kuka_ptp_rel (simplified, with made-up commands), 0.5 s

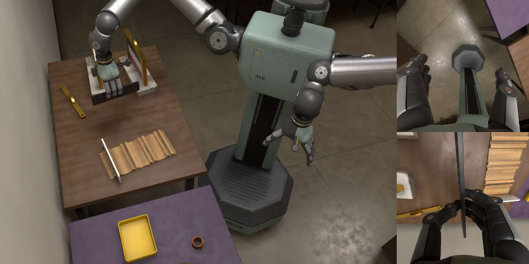R joints 24 124 -40 109 -62 31 46, 322 -594 189, 9 10 -99, 61 78 13, 0, tips 0 -10 144, 23 8 146, 0 7 146, -23 6 146. L joints 142 30 -112 126 -69 39 -86, 395 114 281, 0 0 -100, 0 -100 0, 126, tips 0 76 145, 23 -74 147, 0 -74 147, -23 -74 147. Torso joints 661. Base. Camera 1144 39 1195, -60 -19 -78, -36 93 5

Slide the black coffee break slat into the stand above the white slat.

R: PTP_REL {A1 7.88, A2 4.54, A3 -7.18, A4 -1.34, A5 -2.00, A6 1.04, A7 13.26}
L: PTP_REL {A1 -0.02, A2 0.00, A3 -0.03, A4 -0.04, A5 0.00, A6 -0.01, A7 -0.05}
